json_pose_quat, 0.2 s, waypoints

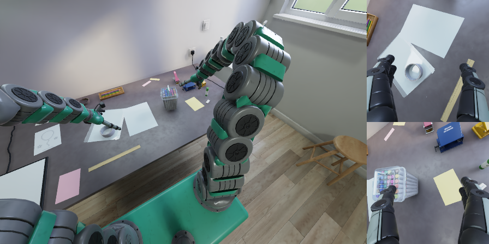R 665 -464 195, 56 8 -82, -25 -93 -27, 126, tips 0 -75 146, 12 74 147, -12 74 147. L 616 113 191, 39 -34 -86, -89 -37 -26, 126, tips 0 75 145, 12 -74 147, -12 -74 147. Camera 16 -37 735, 54 -31 -78, -49 -87 0
{"right": {"position": [0.665, -0.464, 0.195], "rotation": [0.093, -0.941, 0.162, -0.283], "gripper": 0.126, "thumb": [0.000, -0.075, 0.146], "index": [0.012, 0.074, 0.147], "middle": [-0.012, 0.074, 0.147]}, "left": {"position": [0.616, 0.113, 0.191], "rotation": [0.025, 0.783, -0.561, 0.267], "gripper": 0.126, "thumb": [0.000, 0.075, 0.145], "index": [0.012, -0.074, 0.147], "middle": [-0.012, -0.074, 0.147]}}

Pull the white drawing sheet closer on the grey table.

{"right": {"rotation": [0.094, -0.941, 0.162, -0.283]}, "left": {"position": [0.649, 0.063, 0.166], "rotation": [-0.008, 0.754, -0.617, 0.226]}}
